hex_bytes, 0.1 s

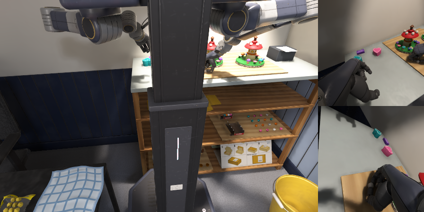R 262 434 999, 0 100 0, -77 0 64, 3, tips 18 33 106, 18 60 108, 6 43 71, -10 40 63, -21 39 57. L -29 301 937, 43 90 0, 0 0 -100, 32, tips 15 -14 125, 15 -80 126, 7 -43 74, -10 -40 66, -22 -39 60. Base. Camera 1303, -2 55 83, 100 3 0

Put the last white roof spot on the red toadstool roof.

7FF8027B9800800800FFF80080080080C8017FE800800800800800800800800800800800800800800800AA1800800800800800800800800800800800800800800800800800800
